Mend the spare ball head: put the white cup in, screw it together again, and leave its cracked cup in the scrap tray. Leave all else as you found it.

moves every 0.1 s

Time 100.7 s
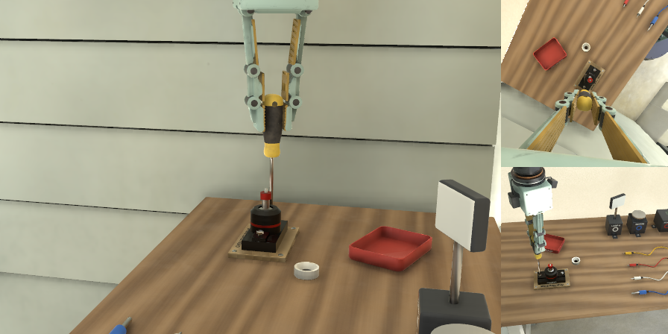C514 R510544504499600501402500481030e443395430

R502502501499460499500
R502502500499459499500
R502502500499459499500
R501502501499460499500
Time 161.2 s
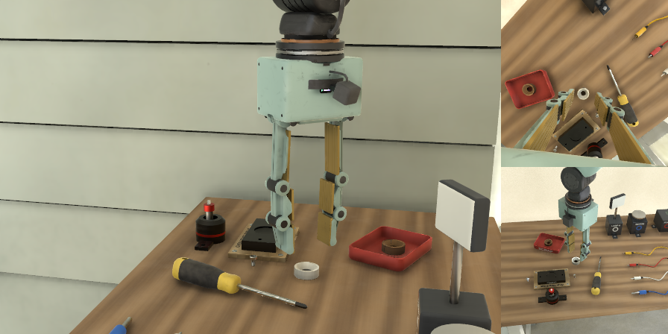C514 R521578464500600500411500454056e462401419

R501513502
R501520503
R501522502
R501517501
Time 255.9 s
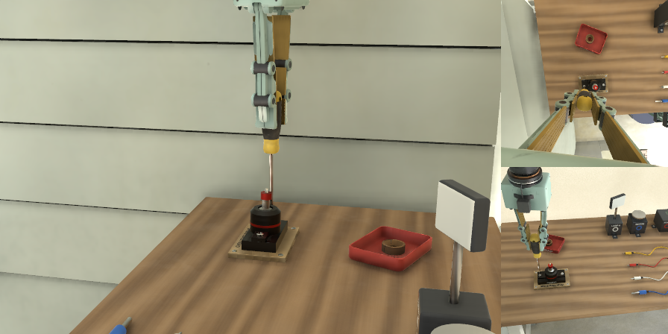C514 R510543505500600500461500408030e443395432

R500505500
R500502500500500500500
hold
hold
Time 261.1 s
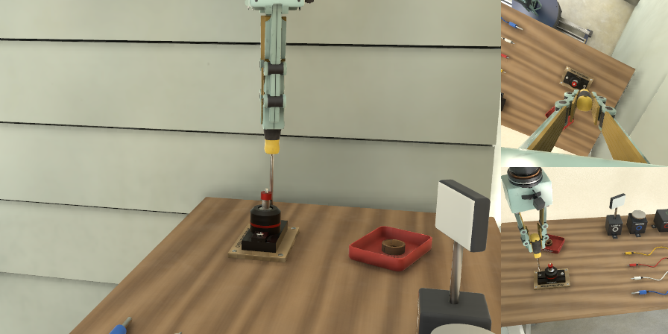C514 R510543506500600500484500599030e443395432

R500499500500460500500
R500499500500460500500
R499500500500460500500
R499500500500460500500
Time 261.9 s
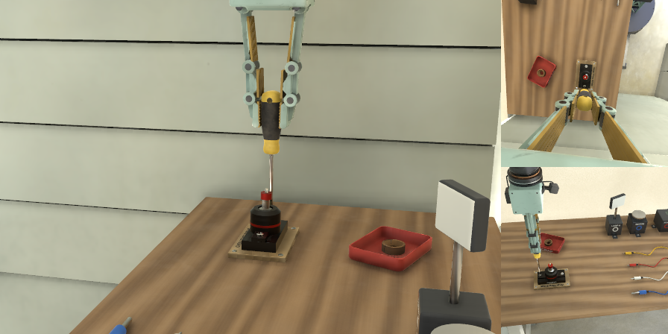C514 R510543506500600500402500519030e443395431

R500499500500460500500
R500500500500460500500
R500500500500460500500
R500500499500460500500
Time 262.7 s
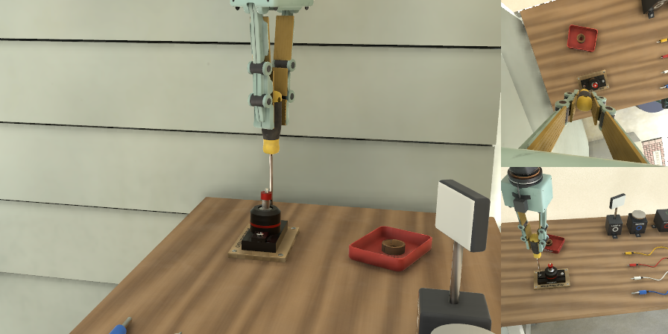C514 R510543505500600500449500414030e443395431

R500504500500484500500
R500506500500496500500
hold
hold
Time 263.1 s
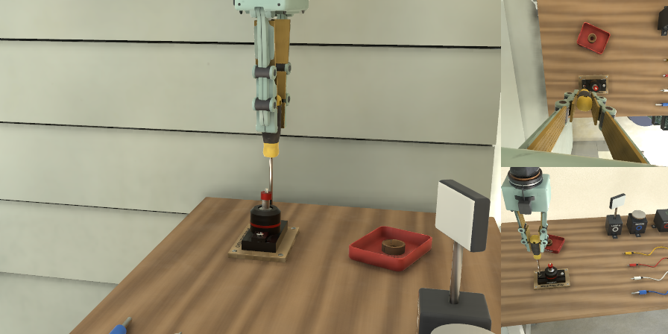C514 R510544505500600500462500407030e443396432

hold
hold
R500501500500517500500
R500501500500534500500
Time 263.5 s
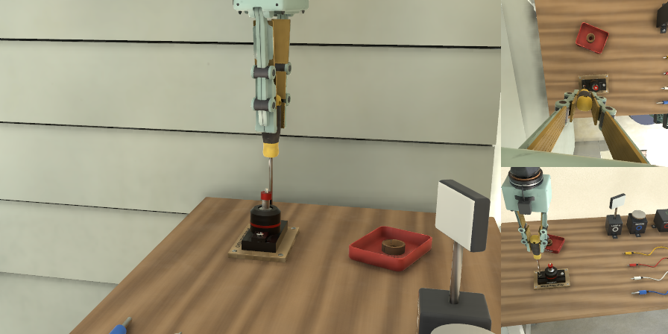C514 R510544505500600500460500408030e443395432

R500501500500541500500
R501501501500541500500
R501501501500541500500
R501501501500541500500
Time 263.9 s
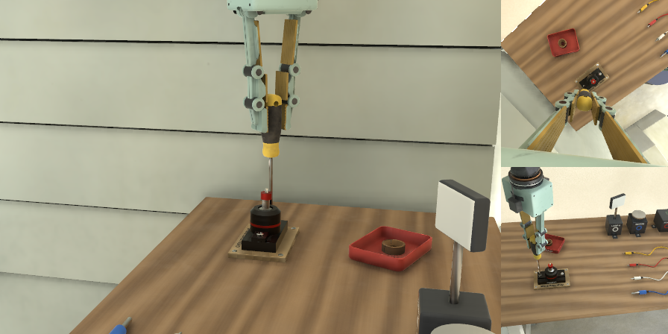C514 R510544505500600500411500454030e443395432

R500501500500540500500
R500501500500540500500
R500501500500541500500
R501501500500541500500
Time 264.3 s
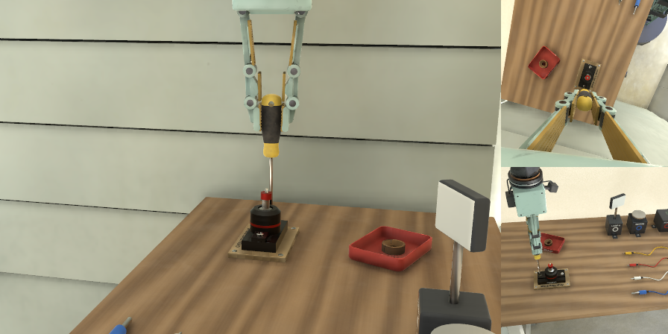C514 R510544506500600500401500514030e443396432

R501501500500541500500
R500501500500540500500
R500501500500540500500
R500501500500540500500
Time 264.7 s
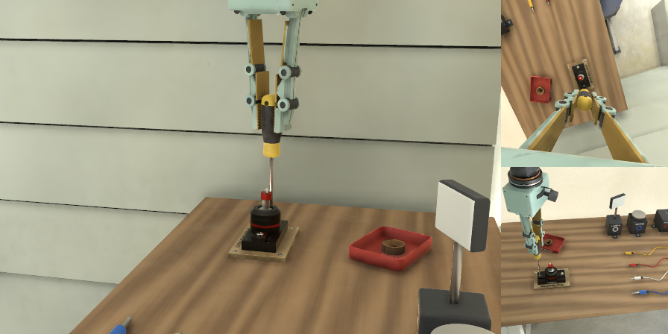C514 R510544506500600500427500568030e443396432

R501501500500541500500
R501501500500540500500
R500501499500540500500
R500501499500540500500
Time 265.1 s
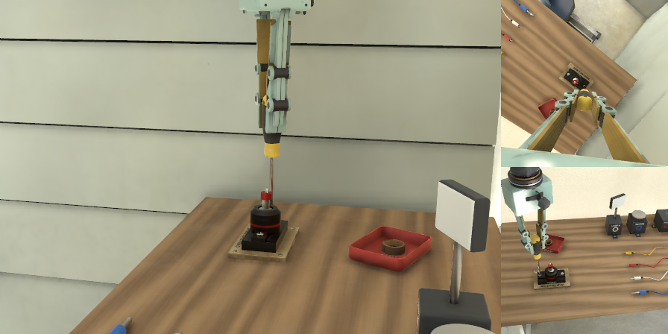C514 R510544506500600500472500596030e443396432

R500501499500540500500
R501501500499540500500
R501501500499540500500
R501501500499540500500
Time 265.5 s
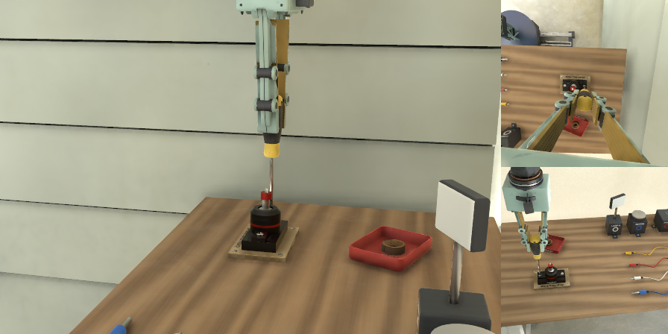C514 R510544505500600500532500595030e443396432

R500501499500540500500
R500501499500541500500
R500501499500540500500
R500501500499540500500
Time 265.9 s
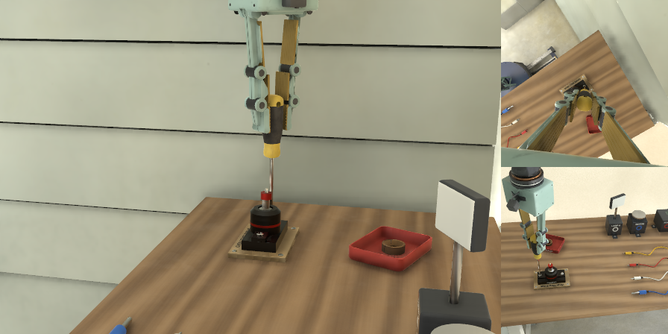C514 R510544505500600501585500553030e443395431

R500501500499540500500
R500501500499540500500
R500501499500541500500
R500501499500541500500
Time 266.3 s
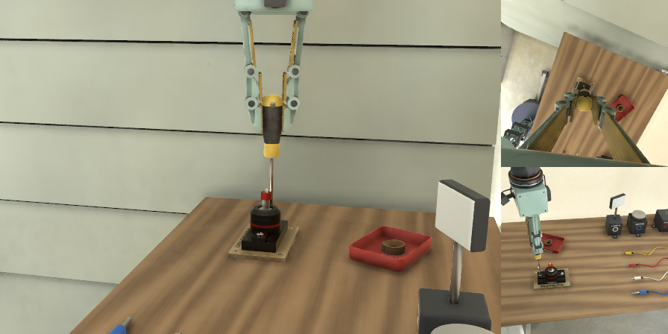C514 R510544505500600500600500494030e443395431

R500500500500535500500
R500497500499520500500
R500494500499501500500
R500495500500480500500
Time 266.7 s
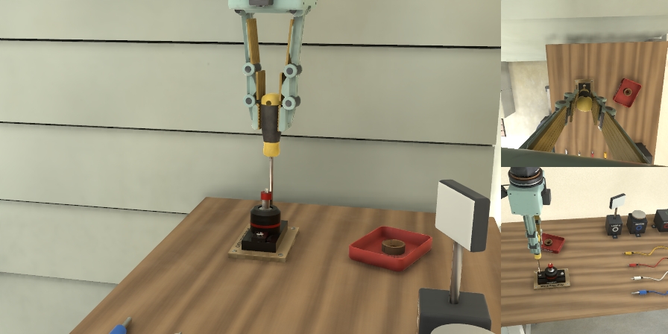C514 R510543505500600500593500465030e443395431

R500498500500465500500
R500501500500460500500
R500500500500460500500
R500500500500460500500
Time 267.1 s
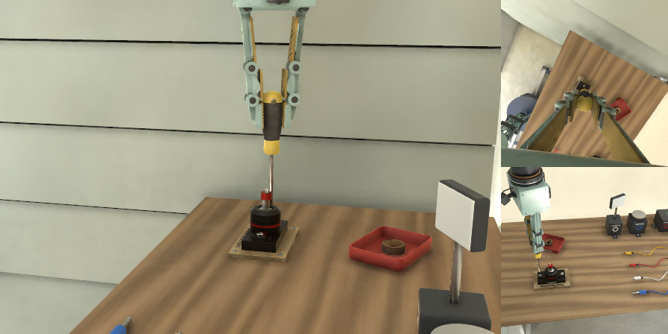C514 R510543505500600500598500520030e443395431

R500499500500460500500
R500499500500460500500
R501500500500460500500
R500500501500460500500
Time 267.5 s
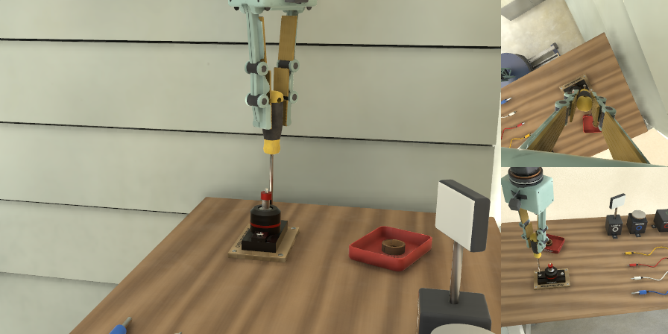C514 R510543505500600500569500573030e443395431

R500500501500460500500
R500499500500460500500
R500500500500460500500
R500500500500460500500
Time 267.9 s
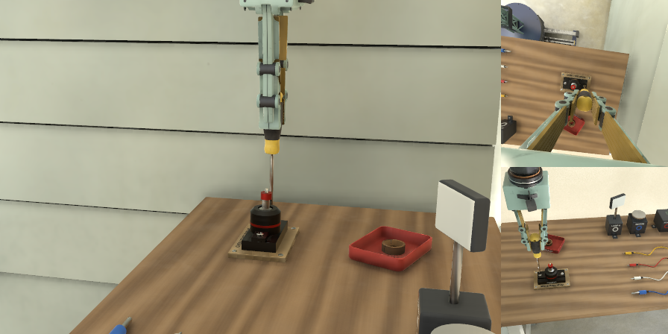C514 R510543505500600500515500599030e443395431

R500500500500460500500
R500500500500460500500
R500500500500460500500
R500500500500460500500
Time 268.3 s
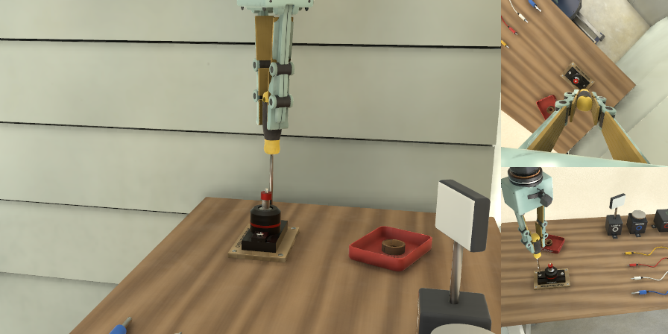C514 R510543505500600500455500590030e443395431

R500499500500460500500
R499499500500460499500
R499500500500460499500
R500500500500459500500
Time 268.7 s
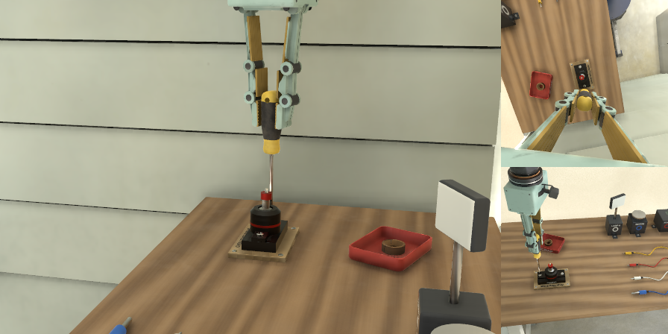C514 R510543505500600500412500548030e443395431

R500500500500459500500
R500500500500460500500
R499500500500460500500
R500499500500460500500
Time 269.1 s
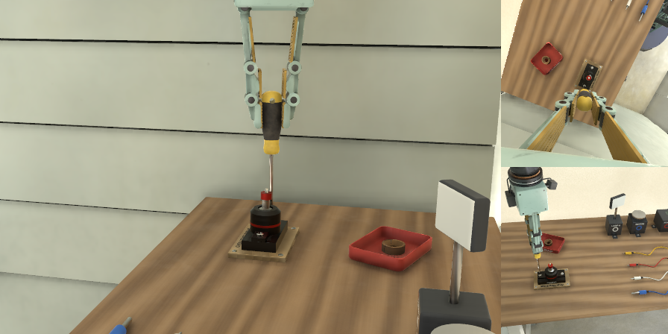C514 R510543506500600500401500488030e443395431

R500499500500460500500
R500500500500460500500
R500500500500460500500
R500500499500460500500
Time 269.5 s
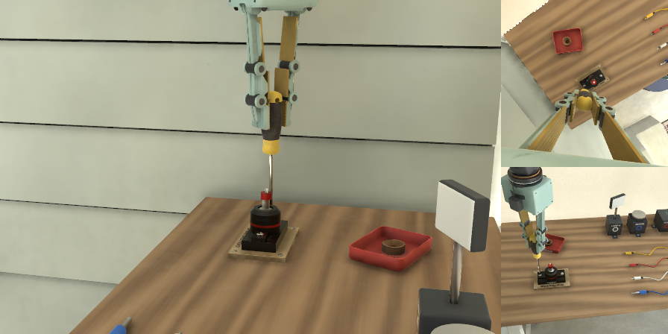C514 R510543506500600500421500439030e443395431

R500499499500460499500
R500502500500468499500
R499505500500483500500
R500506500
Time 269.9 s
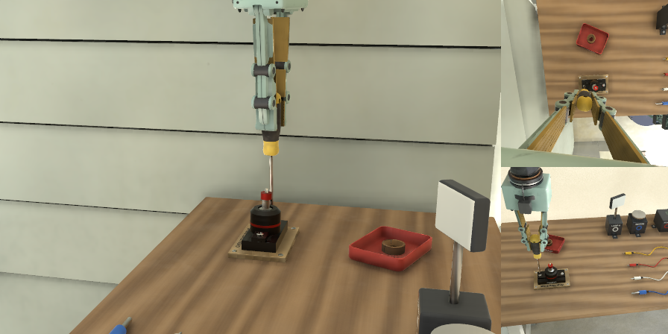C514 R509544505500600500462500408030e443395432

R500503500
hold
hold
R500501500500517500500
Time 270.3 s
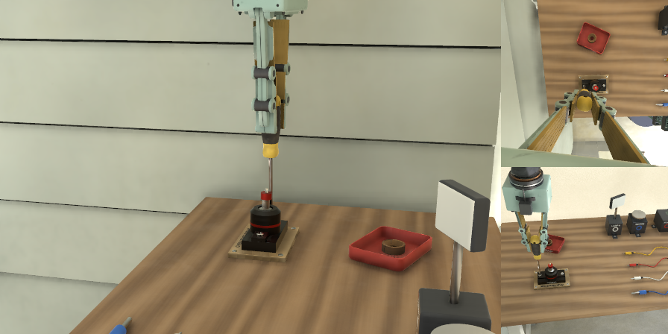C514 R509544505500600500462500407030e443395432

R500501501500534500500
R500501501500541500500
R501501501500541500500
R501501500500541500500
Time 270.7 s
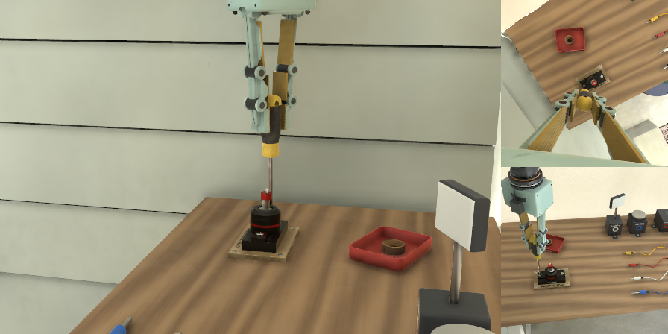C514 R509544506500600500424500435030e443395432

R501501500500541500500
R501501500500541500500
R500501500500540500500
R500501500500540500500
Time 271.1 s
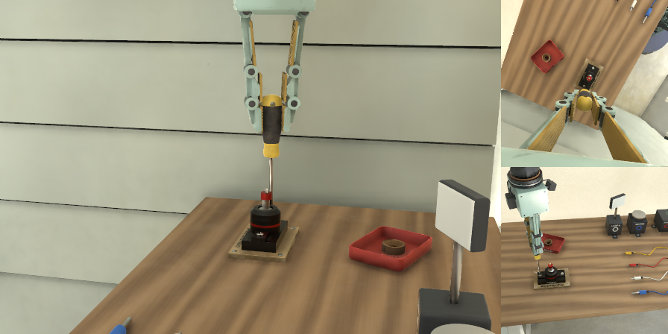C514 R510544506500600500400500498030e443396432

R500501500500541500500
R501501500500541500500
R501501500500540500500
R501501500500541500500
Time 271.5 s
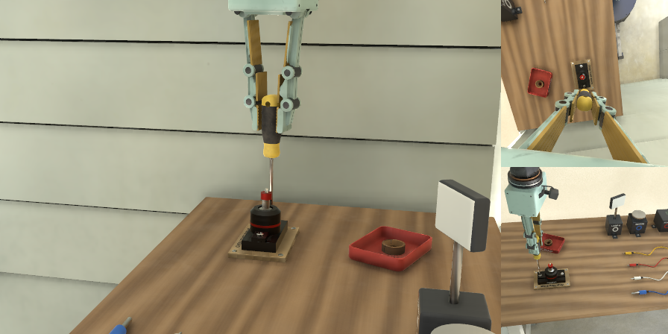C514 R510544506500600500413500549030e443396432

R500501499500541500500
R500501499500541500500
R500501499500541500500
R500501500499541500500
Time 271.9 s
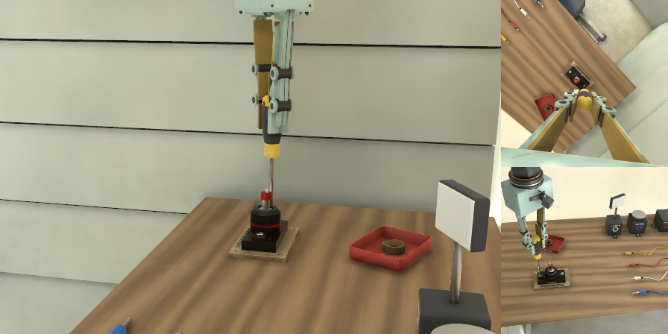C514 R510544505500600501465499594030e443395432

R501501500499540500500
R501501499500540500500
R500501499500540500500
R500501499500540500500
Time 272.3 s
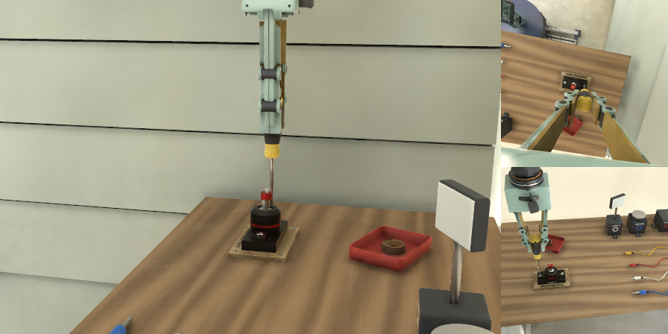C514 R510544505500600501525499597030e443395431

R500501500499540500500
R500501500499540500500
R500501500500541500500
R500501499500541500500
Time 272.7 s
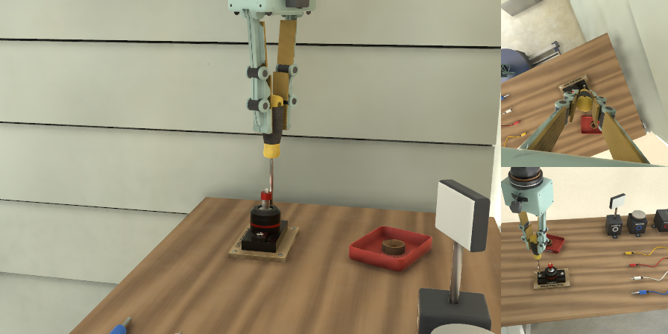C514 R510544505500600500576499565030e443395432

R500501499500540501500
R500501500500540501500
R500501500499540500500
R500501500499540500500
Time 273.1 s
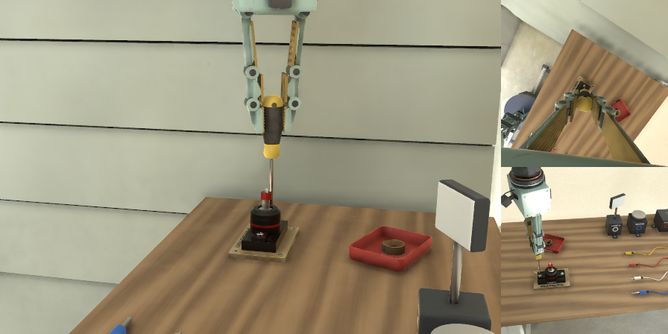C514 R510544505500600500600500509030e443395432

R500501500500540500500
R500500499500535500500
R500497500500520500500
R500494500499501500500
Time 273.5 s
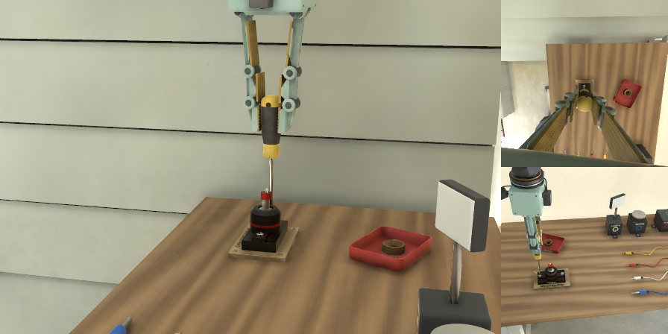C514 R510544505500600500593500462030e443395431

R500495500499480500500
R500498500500465500500
R501501500500460500500
R500500500500460500500
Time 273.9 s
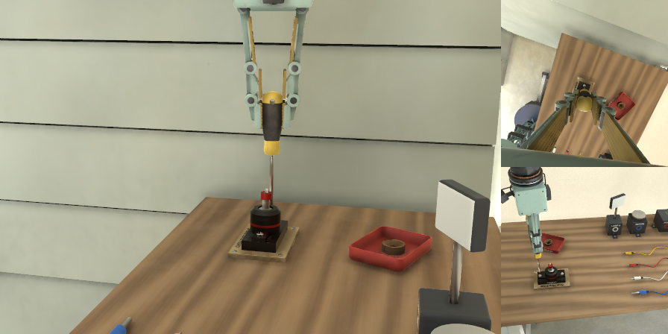C514 R510543505500600500600500505030e443395431

R500500500500460500500
R500499500500460500500
R500499500500460500500
R500500500500460500500
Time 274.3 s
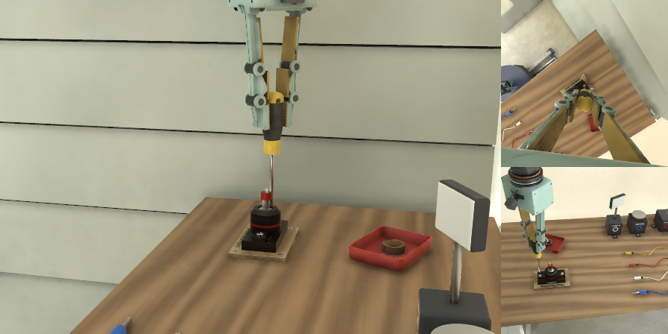C514 R510543505500600500579500561030e443395431

R500500500500460500500
R501500501500460500500
R500500501500460500500
R500500500499460500500
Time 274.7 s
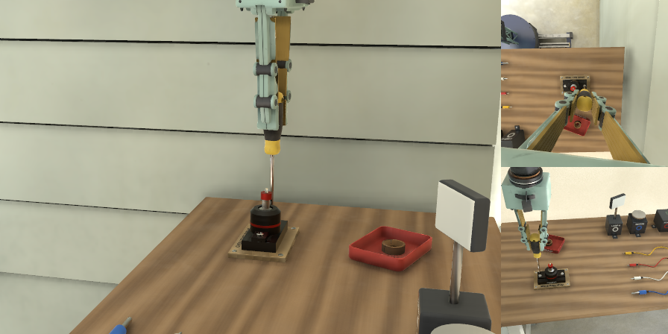C514 R510543505500600500530500596030e443395431

R500500500500460500500
R500499501500460500500
R500500500500460500500
R499500500500460500500
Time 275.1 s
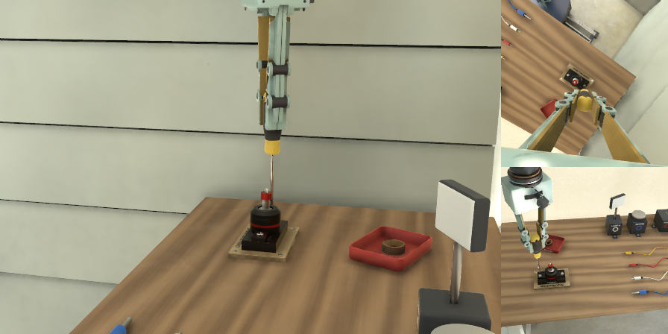C514 R510543506500600500477500597030e443395431

R500500500500460500500
R500499500500460500500
R500500500500460500500
R499500500500459500500
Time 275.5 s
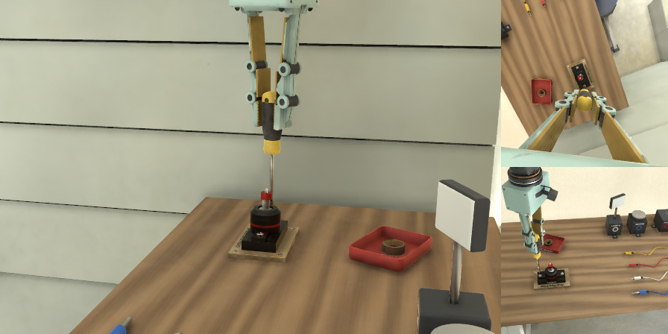C514 R510543506500600500420500560030e443395431

R499500500500460500500
R500499500500460500500
R500500500500460500500
R500500500500460500500
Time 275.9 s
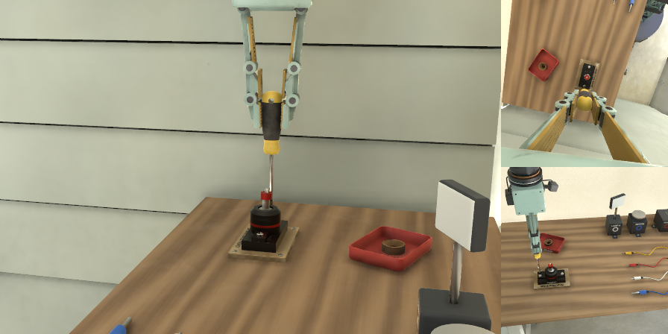C514 R510543506500600500400500504030e443395432

R500500500500460499500
R499499500500460500500
R499499500500460500500
R500500500500460500500
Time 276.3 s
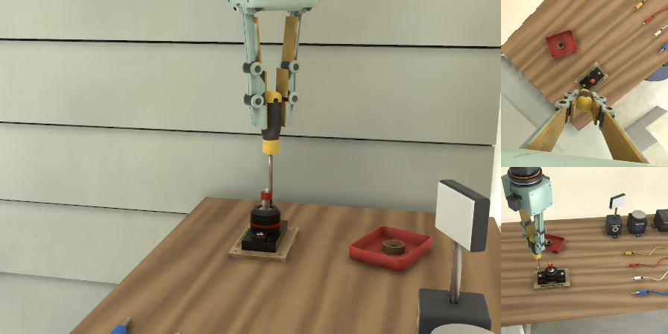C514 R510543506500600500416500445030e443395432

R500500499500460500500
R500500499500460500500
R500501500500468500500
R500505500500483500500
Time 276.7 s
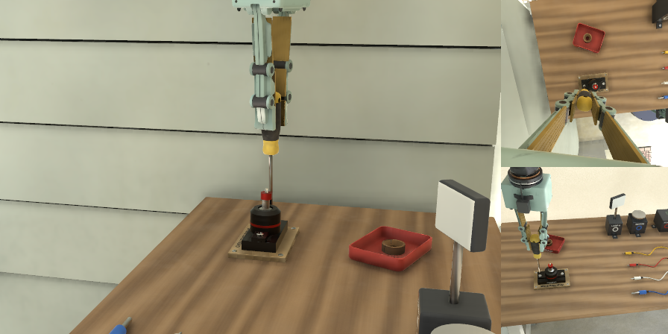C514 R509543505500600500458500409030e443395431

R500506500
hold
R500501500
hold
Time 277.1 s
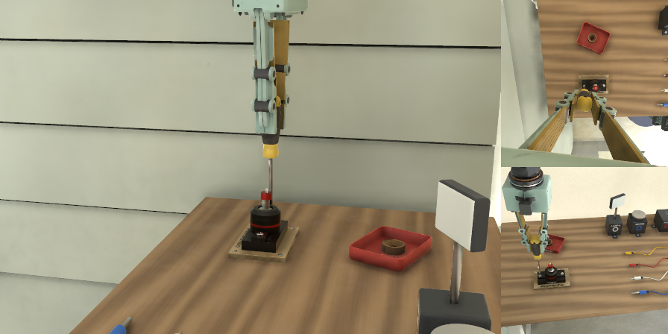C514 R509544505500600500462500407030e443395432

hold
R500501500500517500500
R500501500500534500500
R500501501500540500500
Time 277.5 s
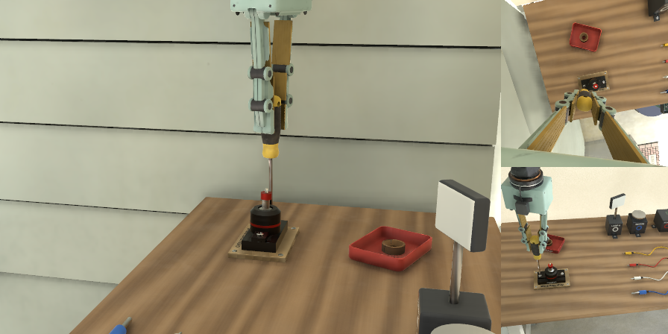C514 R509544505500600500441500419030e443395432

R500501501500540500500
R501501501500540500500
R501501500500540500500
R501501500500541500500
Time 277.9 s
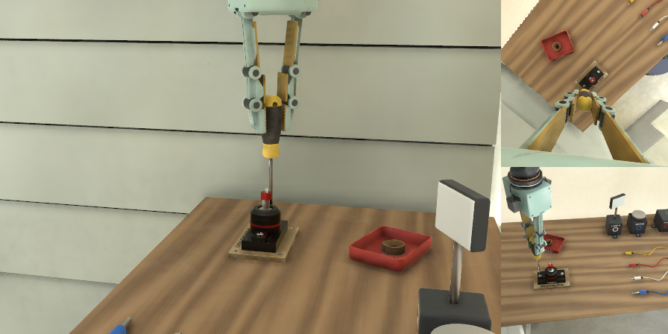C514 R510544506500600500406500467030e443396432

R500501500500541500500
R500501500500540500500
R501501500500539500500
R501501500500535500500
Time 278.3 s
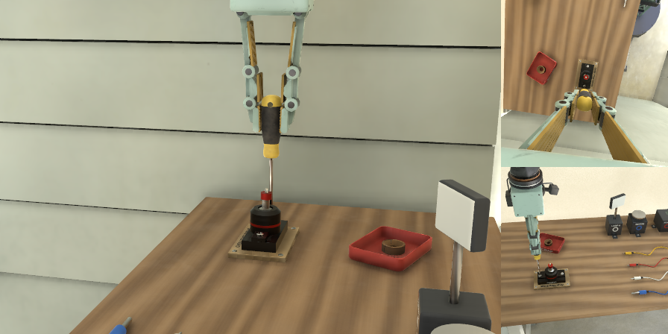C514 R510544506500600500403500526030e443396432

R501501500500528500500
R500501500500523500500
R500501499500521500500
R500501499500520500500
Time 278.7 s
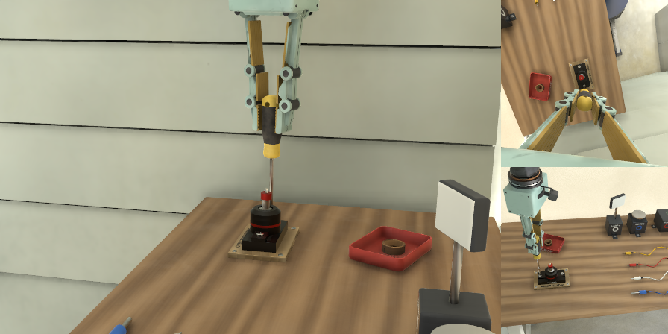C514 R510544506500600500418500557030e443396432

R500501500500521500500
R501501500499521500500
R501501500499521500500
R500501499500521500500
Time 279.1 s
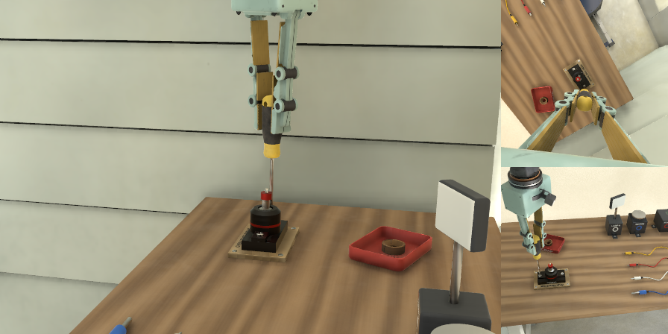C514 R510544506500600500442500581030e443396432

R500501499500521500500
R500501500499522500500
R501501500499522500500
R500501500499522500500
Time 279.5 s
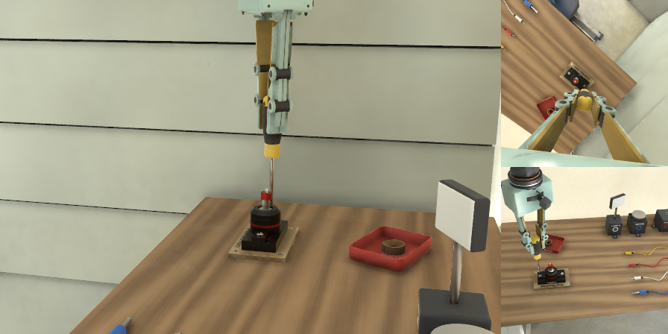C514 R510544506500600500469500595030e443396432

R500501499500522500500
R500501500500518500500
R500501500499513500500
R500501500499510500500
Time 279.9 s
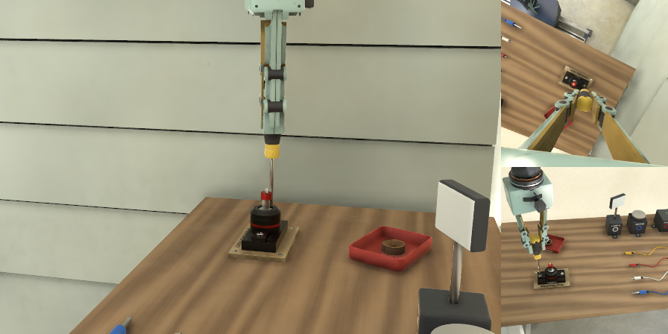C514 R510544505500600501493499600030e443396432

R500500500500500500500
hold
hold
hold
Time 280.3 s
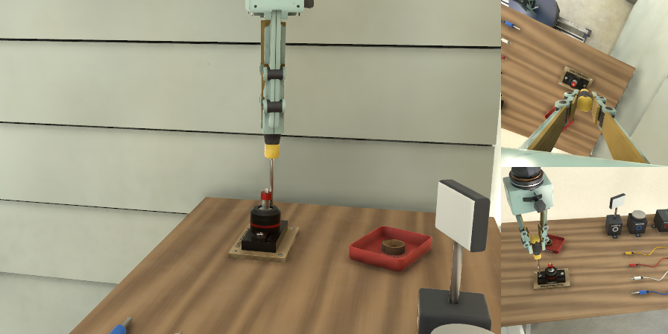C514 R510544505500600501493499600030e443395432

hold
R500496500
R500491501500501500500
R500479501499502500500
